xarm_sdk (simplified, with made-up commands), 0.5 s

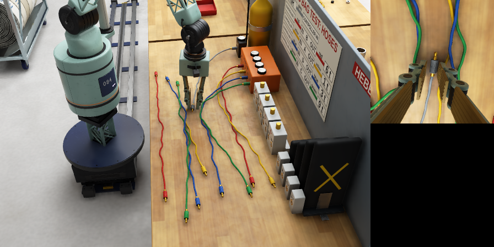R 697 -75 828, -5 -2 -100, -89 -45 5, 24. Base. Camera 1419 -1261 1895, -41 64 -65, 86 51 -4
arm.set_servo_cartesian([696.7, -75.2, 828.3, 177.0, 0.0, -63.5])
arm.set_gripper_position(116)
base.move(0.0, 0.0, 0.0)

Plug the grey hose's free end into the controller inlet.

arm.set_servo_cartesian([696.7, -75.1, 828.1, 177.0, 0.0, -63.5])
arm.set_gripper_position(2)
base.move(-0.1, 0.0, 0.0)
